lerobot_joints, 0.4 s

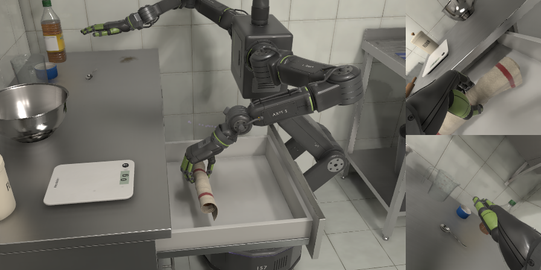R joints 115 50 -111 106 -138 55 -103, 616 -220 1031, 46 -2 -89, 89 -1 46, 29, tips 56 104 74, 27 143 97, 4 153 102, -18 145 97, -40 123 85. L joints 72 121 -89 125 88 -32 0, 296 482 857, 5 0 -100, -100 7 -5, 31, tips 16 -20 125, 21 -67 126, 4 -65 126, -13 -64 122, -28 -62 110. Torso joints 333. Base. Camera 379 1450 1572, -9 -86 -51, -99 10 -1
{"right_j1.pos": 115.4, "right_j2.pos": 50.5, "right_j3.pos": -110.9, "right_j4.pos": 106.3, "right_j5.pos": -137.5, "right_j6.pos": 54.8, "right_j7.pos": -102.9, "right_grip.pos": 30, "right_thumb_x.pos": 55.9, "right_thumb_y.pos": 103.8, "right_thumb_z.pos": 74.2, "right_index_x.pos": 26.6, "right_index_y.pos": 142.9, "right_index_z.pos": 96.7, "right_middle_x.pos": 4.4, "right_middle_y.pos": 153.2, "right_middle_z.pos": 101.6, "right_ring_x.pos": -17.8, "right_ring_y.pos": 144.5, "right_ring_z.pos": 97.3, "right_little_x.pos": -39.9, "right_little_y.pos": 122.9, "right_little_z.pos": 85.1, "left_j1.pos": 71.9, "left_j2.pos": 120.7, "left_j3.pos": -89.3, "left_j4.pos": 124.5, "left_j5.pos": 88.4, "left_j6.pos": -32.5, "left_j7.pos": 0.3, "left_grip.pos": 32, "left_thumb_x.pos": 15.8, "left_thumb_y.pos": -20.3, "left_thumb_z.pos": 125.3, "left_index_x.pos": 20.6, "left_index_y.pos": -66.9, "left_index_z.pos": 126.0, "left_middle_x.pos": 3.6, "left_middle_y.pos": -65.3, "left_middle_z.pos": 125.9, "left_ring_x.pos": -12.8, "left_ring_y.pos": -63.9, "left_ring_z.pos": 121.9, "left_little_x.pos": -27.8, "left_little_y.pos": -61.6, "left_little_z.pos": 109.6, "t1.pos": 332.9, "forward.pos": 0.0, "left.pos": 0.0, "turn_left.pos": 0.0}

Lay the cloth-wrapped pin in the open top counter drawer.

{"right_j1.pos": 115.5, "right_j2.pos": 50.4, "right_j3.pos": -110.9, "right_j4.pos": 106.3, "right_j5.pos": -137.4, "right_j6.pos": 54.8, "right_j7.pos": -103.0, "right_grip.pos": 31, "right_thumb_x.pos": 56.2, "right_thumb_y.pos": 103.7, "right_thumb_z.pos": 74.1, "right_index_x.pos": 26.5, "right_index_y.pos": 143.0, "right_index_z.pos": 96.7, "right_middle_x.pos": 4.4, "right_middle_y.pos": 152.9, "right_middle_z.pos": 101.8, "right_ring_x.pos": -17.9, "right_ring_y.pos": 145.2, "right_ring_z.pos": 97.1, "right_little_x.pos": -39.8, "right_little_y.pos": 122.8, "right_little_z.pos": 85.5, "left_j1.pos": 69.7, "left_j2.pos": 124.2, "left_j3.pos": -101.6, "left_j4.pos": 125.9, "left_j5.pos": 83.3, "left_j6.pos": -20.3, "left_j7.pos": -2.6, "left_grip.pos": 16, "left_thumb_x.pos": 14.9, "left_thumb_y.pos": -27.4, "left_thumb_z.pos": 124.3, "left_index_x.pos": 20.6, "left_index_y.pos": -63.9, "left_index_z.pos": 124.9, "left_middle_x.pos": 3.9, "left_middle_y.pos": -62.7, "left_middle_z.pos": 124.5, "left_ring_x.pos": -12.6, "left_ring_y.pos": -62.9, "left_ring_z.pos": 121.9, "left_little_x.pos": -27.6, "left_little_y.pos": -61.7, "left_little_z.pos": 109.4, "t1.pos": 332.6, "forward.pos": 0.0, "left.pos": 0.0, "turn_left.pos": 0.0}
